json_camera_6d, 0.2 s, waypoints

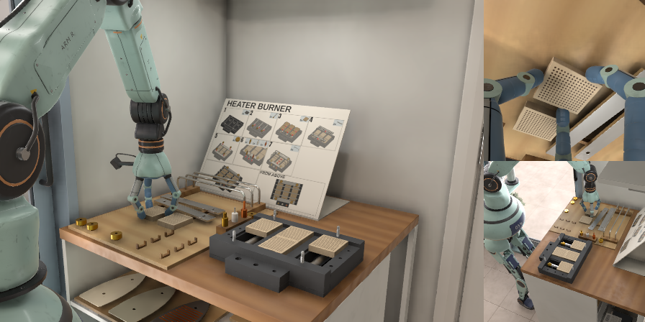R -218 121 1098, -2 97 24, 61 -18 78, 57, tips 0 -35 146, 33 17 146, -33 17 146. Base. Camera 405, 2 -97 -24
{"arm": {"position": [-0.218, 0.121, 1.098], "rotation": [-0.796, -0.156, 0.585, 0.605, -0.179, 0.775], "gripper": 0.057, "thumb": [0.000, -0.035, 0.146], "index": [0.033, 0.017, 0.146], "middle": [-0.033, 0.017, 0.146]}, "base": [0.000, 0.000, 0.000]}

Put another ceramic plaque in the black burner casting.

{"arm": {"position": [-0.218, 0.120, 1.098], "rotation": [-0.796, -0.156, 0.585, 0.605, -0.179, 0.776], "gripper": 0.042, "thumb": [0.000, -0.030, 0.144], "index": [0.021, 0.013, 0.143], "middle": [-0.021, 0.014, 0.144]}, "base": [0.000, 0.000, 0.000]}
